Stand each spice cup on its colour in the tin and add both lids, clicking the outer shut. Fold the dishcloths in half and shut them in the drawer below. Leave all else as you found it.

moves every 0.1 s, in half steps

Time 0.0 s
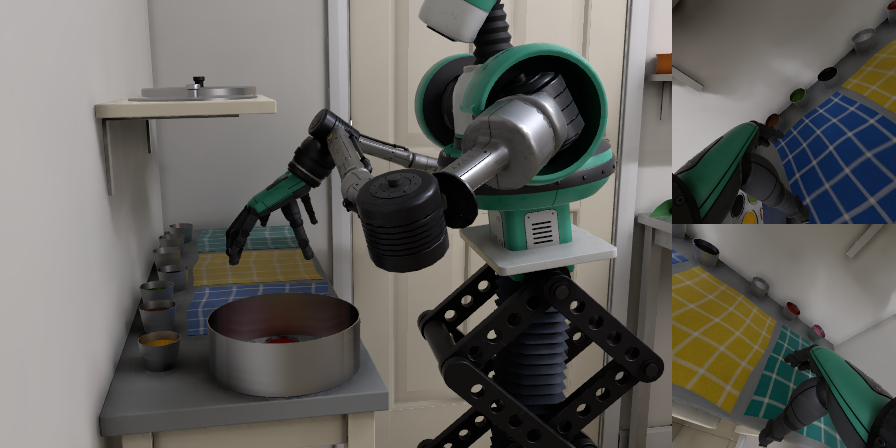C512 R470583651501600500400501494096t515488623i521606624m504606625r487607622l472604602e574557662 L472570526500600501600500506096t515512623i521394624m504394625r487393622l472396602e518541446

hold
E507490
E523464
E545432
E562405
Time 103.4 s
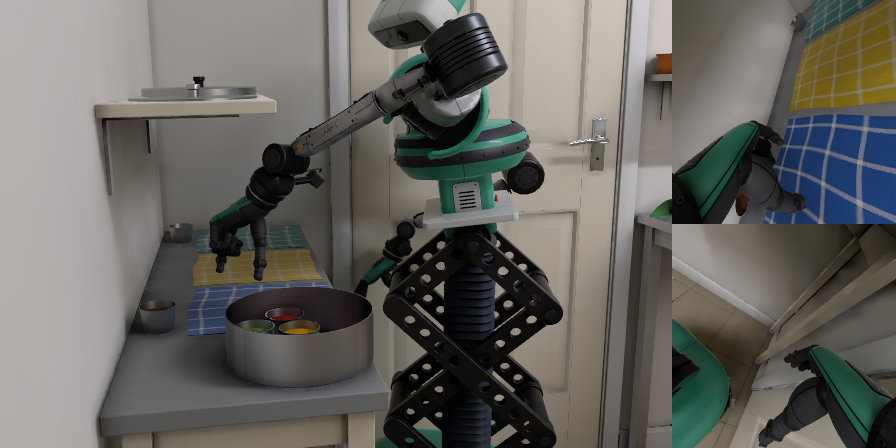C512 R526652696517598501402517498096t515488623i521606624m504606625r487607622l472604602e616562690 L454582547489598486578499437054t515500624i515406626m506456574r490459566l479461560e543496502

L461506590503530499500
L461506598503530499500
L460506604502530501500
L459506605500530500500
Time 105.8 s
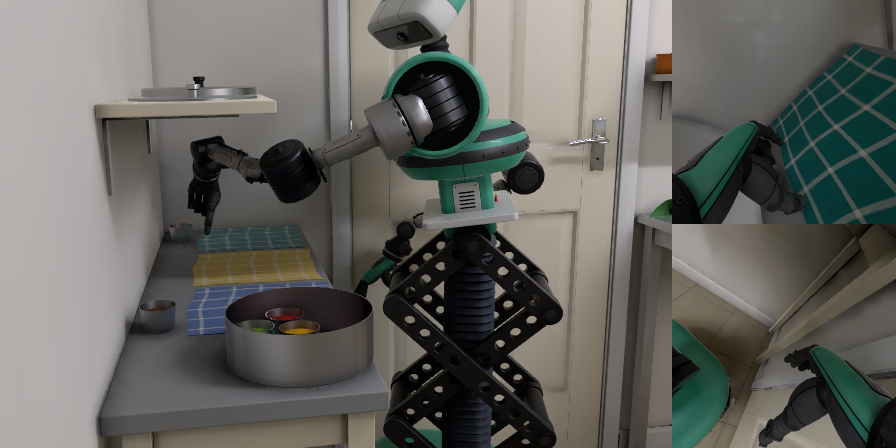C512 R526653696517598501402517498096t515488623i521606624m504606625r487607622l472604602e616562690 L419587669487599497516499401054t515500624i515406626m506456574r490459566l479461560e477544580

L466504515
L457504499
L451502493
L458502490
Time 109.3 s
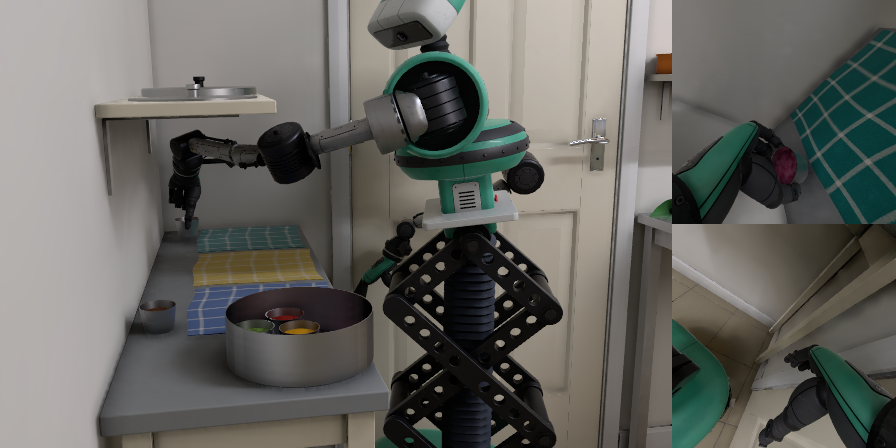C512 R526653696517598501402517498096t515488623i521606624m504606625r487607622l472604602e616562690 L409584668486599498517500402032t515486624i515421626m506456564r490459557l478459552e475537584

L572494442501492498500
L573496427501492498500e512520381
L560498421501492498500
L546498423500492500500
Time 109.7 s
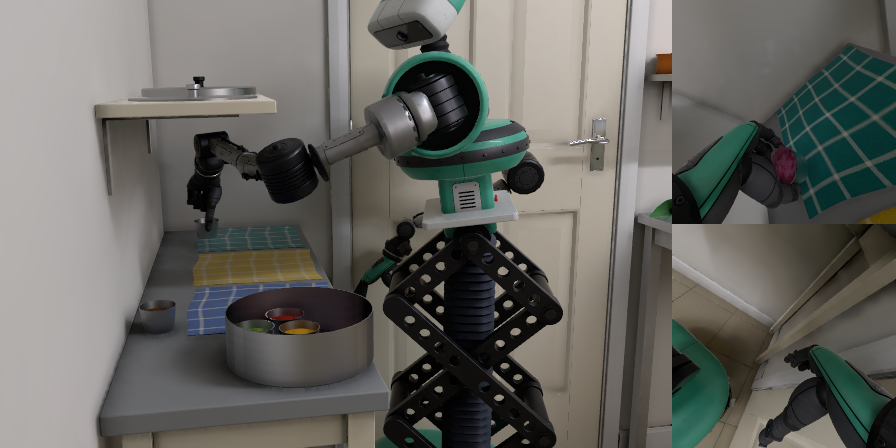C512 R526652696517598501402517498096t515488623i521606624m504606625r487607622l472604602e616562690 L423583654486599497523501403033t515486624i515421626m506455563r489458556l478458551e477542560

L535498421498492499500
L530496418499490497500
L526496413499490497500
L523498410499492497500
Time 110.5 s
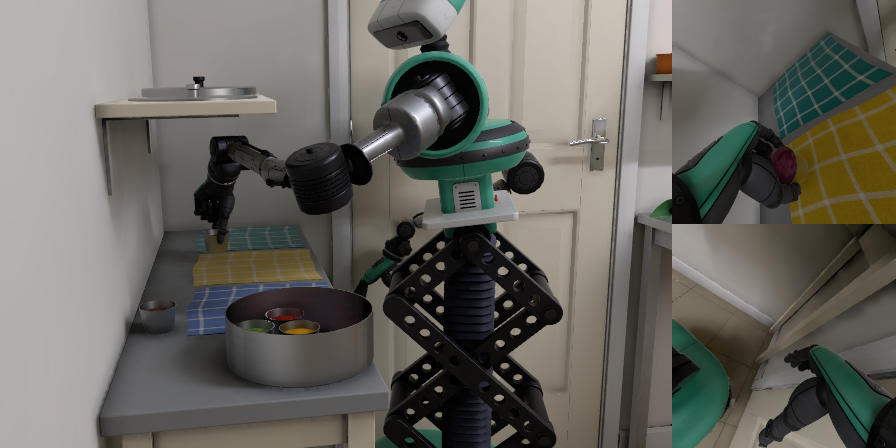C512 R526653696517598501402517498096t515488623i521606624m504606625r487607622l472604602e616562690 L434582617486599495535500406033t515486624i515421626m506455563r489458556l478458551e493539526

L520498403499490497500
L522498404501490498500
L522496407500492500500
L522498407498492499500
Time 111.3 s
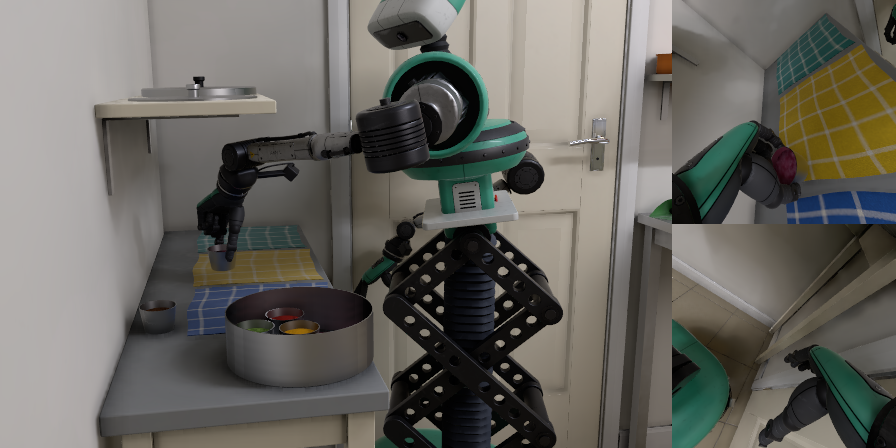C512 R526653696517598501402517498096t515488623i521606624m504606625r487607622l472604602e616562690 L443581580487599494547501412033t515486624i515421626m506455563r489458556l478458551e522520504

L543496416498482499500
L547496416499480497500
L551494417501478498500e582428498
L553494417500478500500
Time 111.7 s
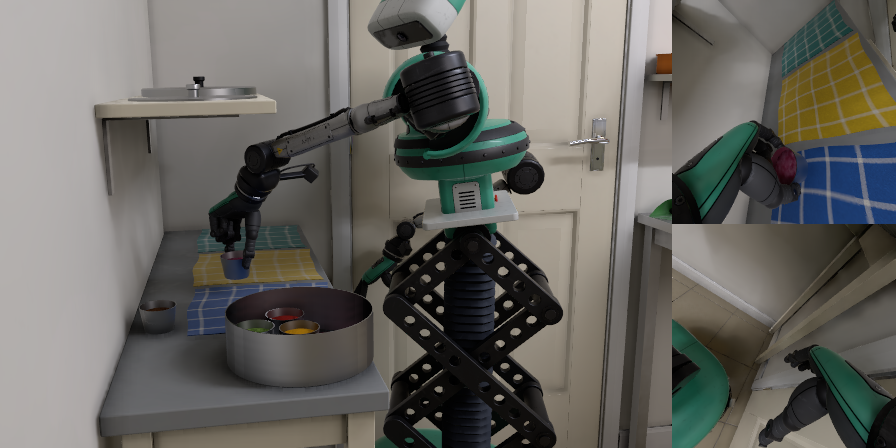C512 R526653696517598501402517498096t515488623i521606624m504606625r487607622l472604602e616562690 L454581560489599492560500420033t515486624i515421626m506455563r489458556l478458551e538504501

L554492420500478500500
L554492425498480499500
L548492431498482499500
L543488435501484498500
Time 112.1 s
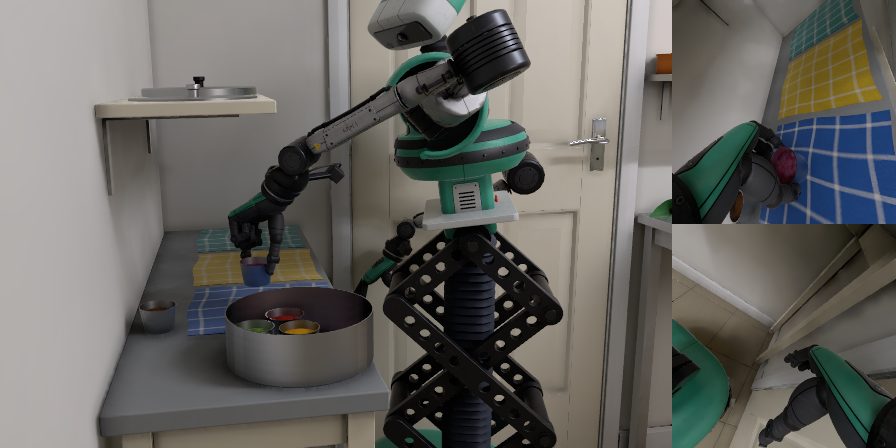C512 R526652696517598501402517498096t515488623i521606624m504606625r487607622l472604602e616562690 L465579544490599490571500430033t515486624i515421626m506455563r489458556l478458551e555492504

L536478440501488498500
L533468445
L531460449498496499500
L530456450
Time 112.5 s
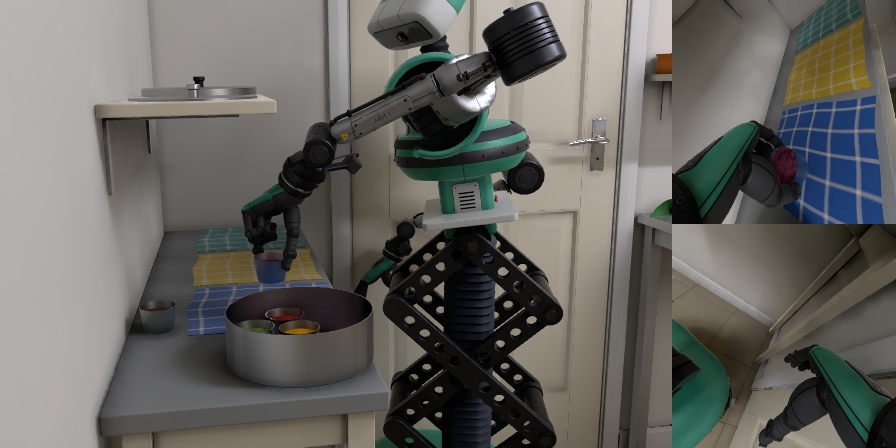C512 R526652696517598501402517498096t515488623i521606624m504606625r487607622l472604602e616562690 L471574534491599490575500434033t515486624i515421626m506455563r489458556l478458551e568491508

L530462450
L533472450501498498500
L538484448
L543492444
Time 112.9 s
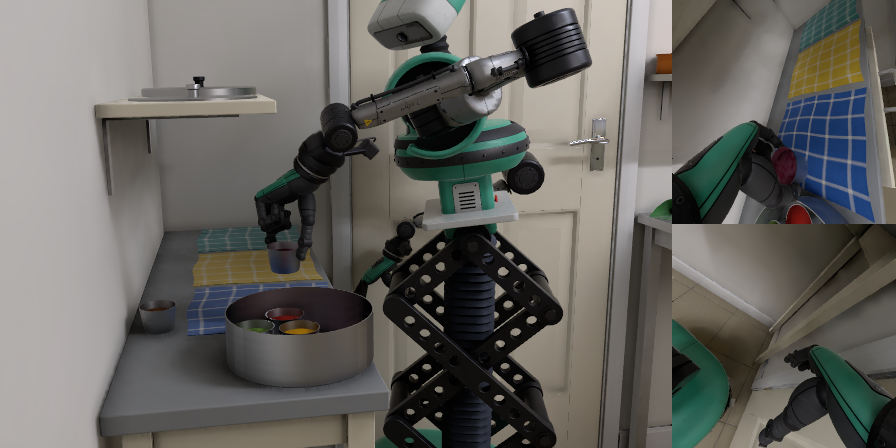C512 R526653696517598501402517498096t515488623i521606624m504606625r487607622l472604602e616562690 L479567522491599490576500435033t515486624i515421626m506455563r489458556l478458551e579493513

L547496444
L547496444
L543498448
L535500451
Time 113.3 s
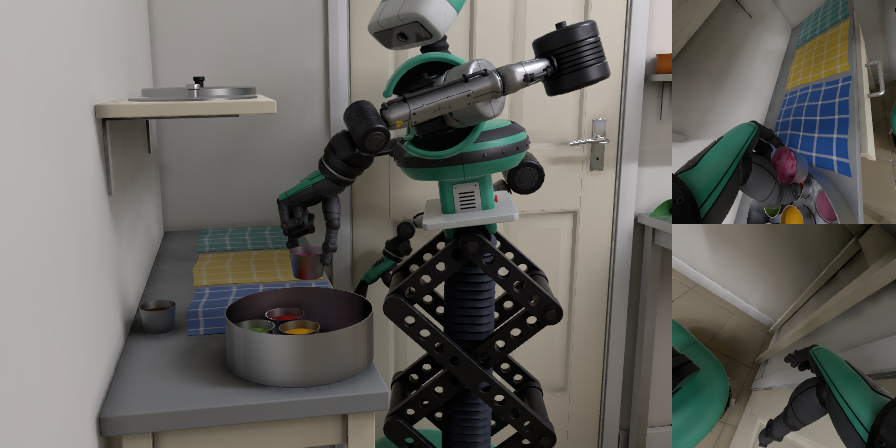C512 R526652696517598501402517498096t515488623i521606624m504606625r487607622l472604602e616562690 L488566510490599490576501435033t515486624i515421626m506455563r489458556l478458551e587496517

L526504453
L520508456
L514508467
L508506477
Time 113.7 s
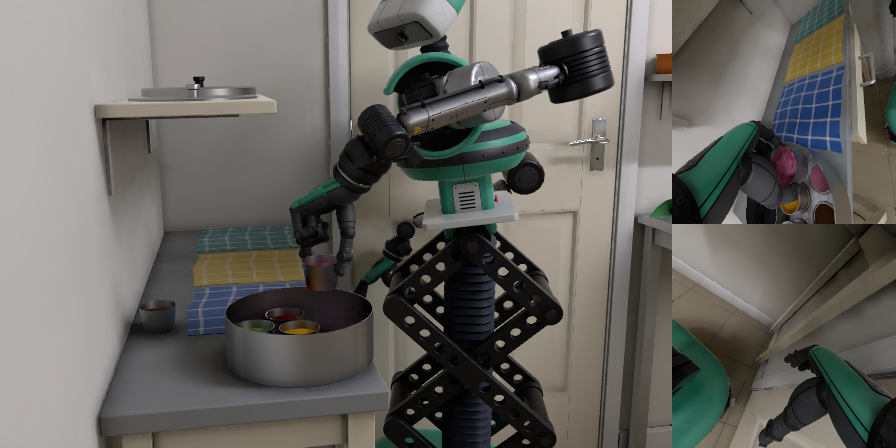C512 R526652696517598501402517498096t515488623i521606624m504606625r487607622l472604602e616562690 L493568501491599490576501435033t515486624i515421626m506455563r489458556l478458551e589499517

L503504490
hold
hold
L500500500
L502502501498498499500
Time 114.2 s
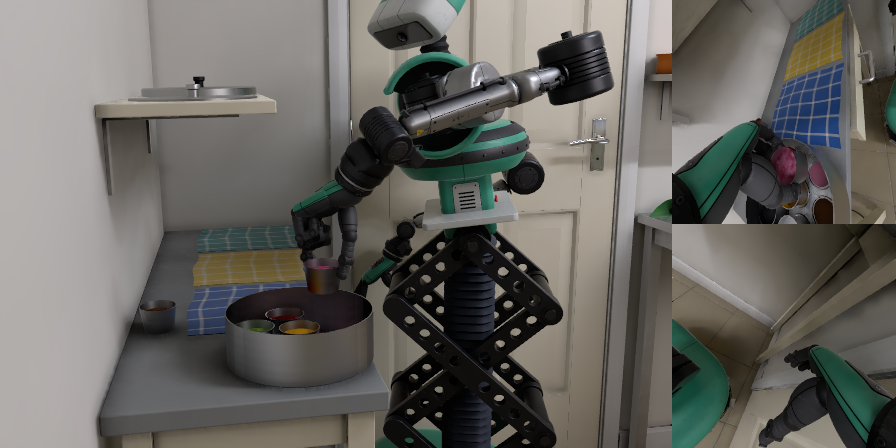C512 R526652696517598501402517498096t515488623i521606624m504606625r487607622l472604602e616562690 L493568500491599490576500435033t515486624i515421626m506455563r489458556l478458551e588499517

L503506502
L503510502
L501510498
L500510500
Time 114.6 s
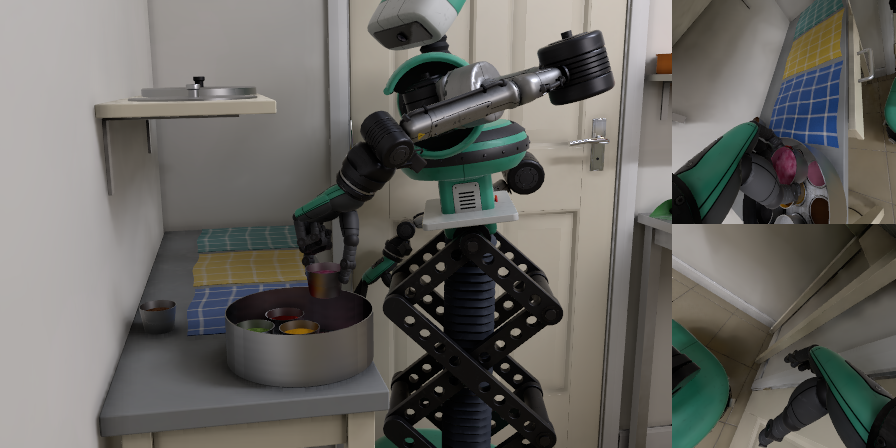C512 R526653696517598501402517498096t515488623i521606624m504606625r487607622l472604602e616562690 L494570500491599489577500436033t515486624i515421626m506455563r489458556l478458551e589499517

L500512500
L500512500
L500510500
L500510500
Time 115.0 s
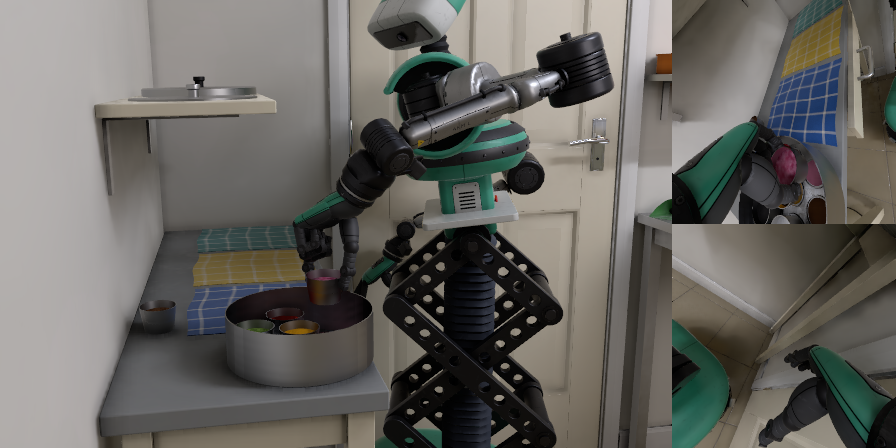C512 R526652696517598501402517498096t515488623i521606624m504606625r487607622l472604602e616562690 L494573500491599489577500436033t515486624i515421626m506455563r489458556l478458551e588500517

L500510500
L500512500
L500512500
L500510500
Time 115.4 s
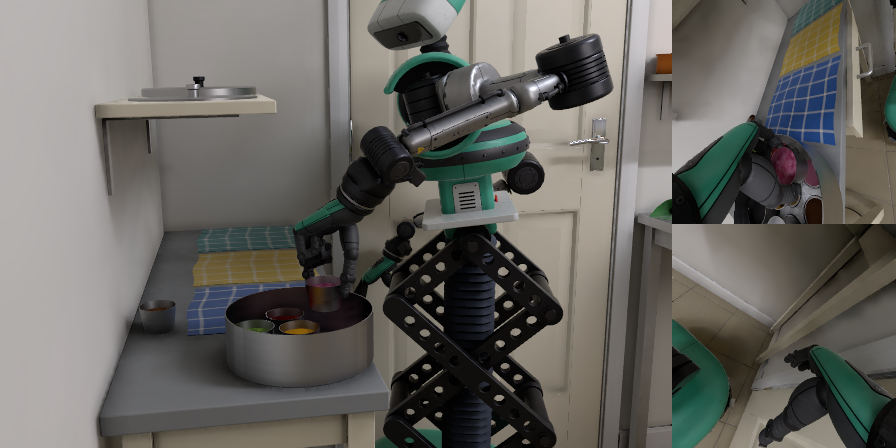C512 R526652696517598501402517498096t515488623i521606624m504606625r487607622l472604602e616562690 L494575500491599489577500436033t515486624i515421626m506455563r489458556l478458551e588501516

L502510501
L502510501
L499510502
L500510500
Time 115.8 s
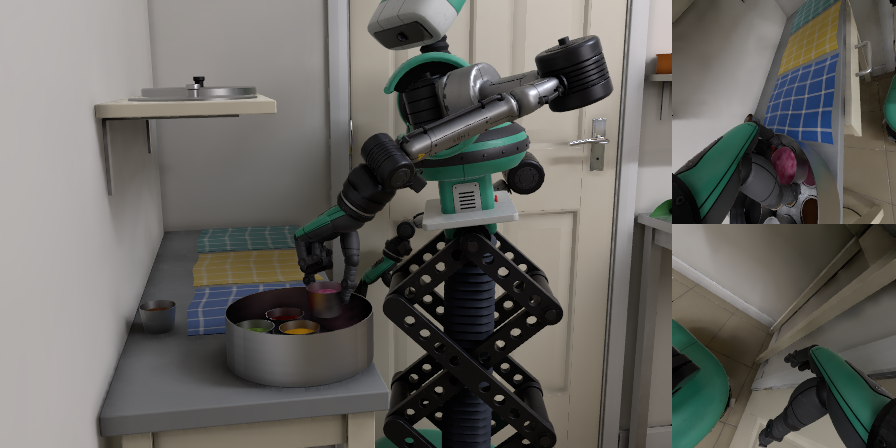C512 R526652696517598501402517498096t515488623i521606624m504606625r487607622l472604602e616562690 L494578500491599489577500436033t515486624i515421626m506455563r489458556l478458551e587501516

L500512500
L500512500
L499512502
L500510500
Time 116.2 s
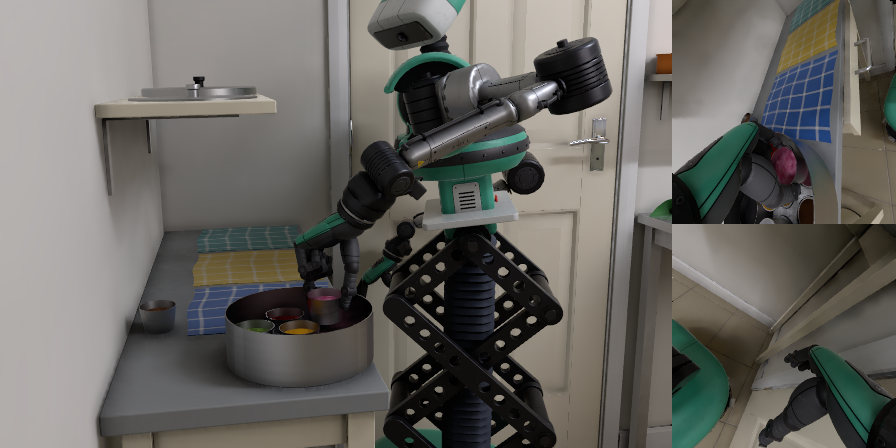C512 R526652696517598501402517498096t515488623i521606624m504606625r487607622l472604602e616562690 L494580500491599489577500436033t515486624i515421626m506455563r489458556l478458551e587502515

L500510500
L500510500
L500512500
L500510500
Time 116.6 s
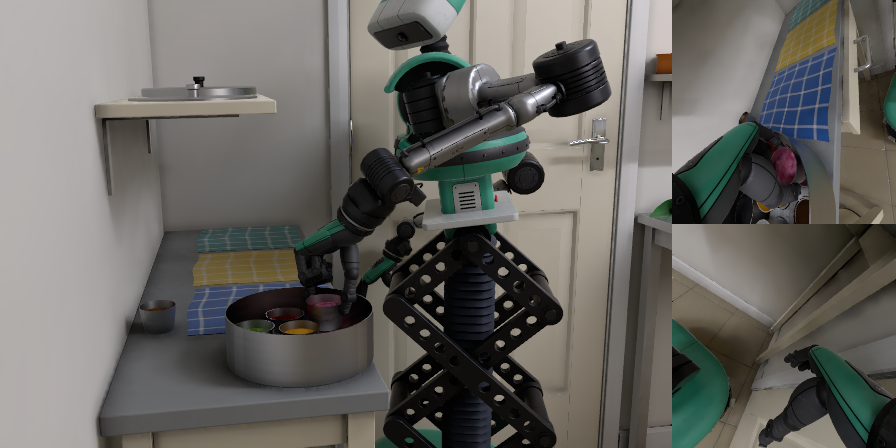C512 R526652696517598501402517498096t515488623i521606624m504606625r487607622l472604602e616562690 L494583500491599489577500436033t515486624i515421626m506455563r489458556l478458551e586503515

L500510500
L502512501
L502510501
hold
